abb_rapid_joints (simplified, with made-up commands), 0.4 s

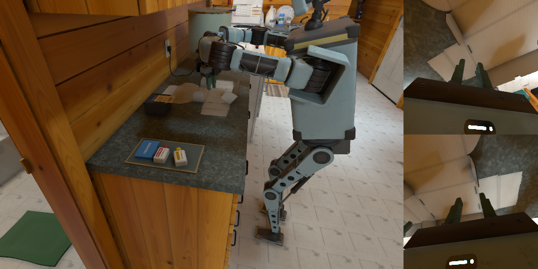R joints 111 23 -93 67 95 -93 32, 583 -163 109, -7 -2 -100, 22 -98 0, 40. L joints 118 17 -102 84 105 -79 39, 505 38 103, -4 -8 -100, -45 -89 9, 28. Torso joints 474. Base. Camera 96 1127 564, 32 -76 -56, -92 -40 1
T_ROB_R: MoveAbsJ [110.7,22.7,-92.6,67.2,95.3,-93.4,32.0], v10, fine, tool0;
T_ROB_R: g_MoveTo 39.9;
T_ROB_L: MoveAbsJ [117.5,16.7,-102.3,84.4,104.6,-78.7,38.6], v10, fine, tool0;
T_ROB_L: g_MoveTo 27.5;
Set_torso [473.6];
Set_base [0.0,0.0,0.0];

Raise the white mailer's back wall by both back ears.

T_ROB_R: MoveAbsJ [110.1,12.3,-93.2,42.6,97.4,-101.5,18.6], v300, fine, tool0;
T_ROB_L: MoveAbsJ [115.0,9.1,-103.0,63.3,108.6,-85.5,48.1], v300, fine, tool0;
T_ROB_L: g_MoveTo 34.5;
Set_base [0.1,0.0,0.0];
